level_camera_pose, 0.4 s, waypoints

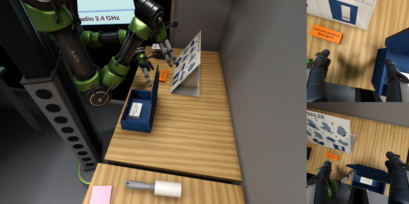R 69 418 687, 42 91 7, 17 0 -99, 126, tips 0 -75 146, 12 74 147, -12 74 147. L -16 640 802, 37 93 -3, -3 -2 -100, 126, tips 0 75 145, 12 -74 147, -12 -74 147. Base. Camera 750, 0 73 68, 100 0 0
R517605422542591507517500401126t500500500i500500500m500500500 L496660450537593497497498400126t500500500i500500500m500500500 B500500500

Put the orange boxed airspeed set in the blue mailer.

L515664479535593492479499402126t500499501i500501500
